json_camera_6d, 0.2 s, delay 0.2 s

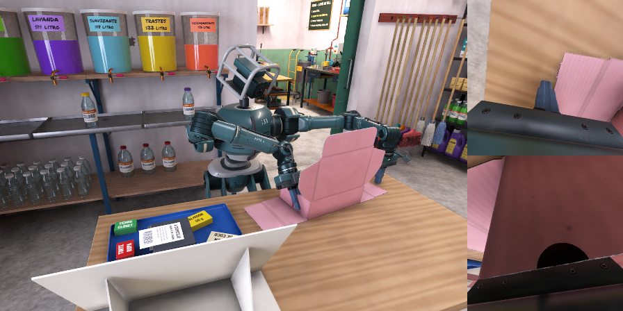R 231 179 965, 25 95 -19, 91 -17 37, 2. L 614 106 1158, -1 92 39, -92 15 -38, 0. Base. Camera 1429, 0 -92 -40
{"right": {"position": [0.231, 0.179, 0.965], "rotation": [-0.322, 0.267, 0.908, 0.913, -0.166, 0.372], "gripper": 0.002}, "left": {"position": [0.614, 0.106, 1.158], "rotation": [0.403, 0.360, -0.841, -0.915, 0.146, -0.376], "gripper": 0.000}, "base": [0.000, 0.000, 0.000]}

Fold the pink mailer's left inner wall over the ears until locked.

{"right": {"position": [0.231, 0.185, 0.965], "rotation": [-0.312, 0.276, 0.909, 0.917, -0.163, 0.364], "gripper": 0.000}, "left": {"position": [0.615, 0.117, 1.162], "rotation": [0.403, 0.358, -0.842, -0.915, 0.148, -0.375], "gripper": 0.000}, "base": [0.000, 0.000, 0.000]}
